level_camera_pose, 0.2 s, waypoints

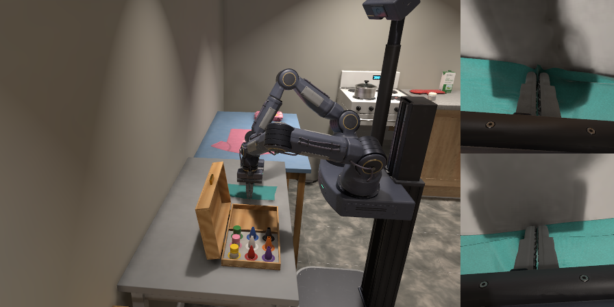R 109 770 1479, -1 99 -12, 99 -1 -14, 2. L 91 770 1368, 1 100 0, -99 1 13, 2. Base. Camera 783, 0 38 92, 100 0 0
R527692620499599488599499486002 L523692592501600500401501513002 B500500500

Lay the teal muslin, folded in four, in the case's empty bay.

R527693620499599488599500487002 L523694592501600500401501514001 B499499500
